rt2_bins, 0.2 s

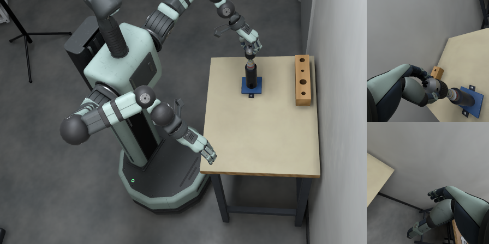R 494 -203 396, 0 0 -100, 100 0 0, 81, tips 13 -10 103, 18 89 104, 3 90 105, -11 90 102. L 401 337 258, 4 0 -100, -100 3 -4, 29, tips 11 -18 104, 20 -60 105, 5 -60 104, -8 -36 47. Base. Camera 941 -670 1611, -38 37 -84, 85 50 -16

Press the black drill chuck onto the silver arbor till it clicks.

0 128 128 128 128 128 128 0 128 128 128 128 128 128 128 128 128 128 128 128 128 128 127 128 128 128 210 128 128 128 128 128 128 128 128 128 128 128 128 128 128 128
